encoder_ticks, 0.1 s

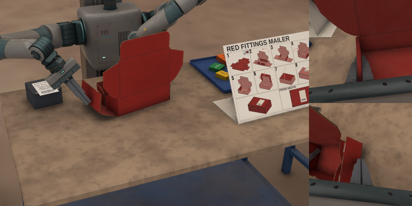R joints 108 60 -92 97 -63 71 -151, 641 -288 65, 23 53 -82, 19 -85 -49, 1. L joints 127 10 -119 126 67 -82 131, 600 50 21, 75 17 -64, 23 -97 1, 10. Torso joints 464. Base. Camera 2156 -630 917, -81 33 -49, 38 93 1
3273,2734,1002,3149,1334,2861,334,1,3497,2165,694,3485,2805,1119,3541,10,464,0,0,2048

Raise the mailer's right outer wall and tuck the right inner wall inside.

3273,2730,1016,3150,1359,2852,349,15,3488,2142,671,3493,2765,1089,3584,8,464,0,0,2048
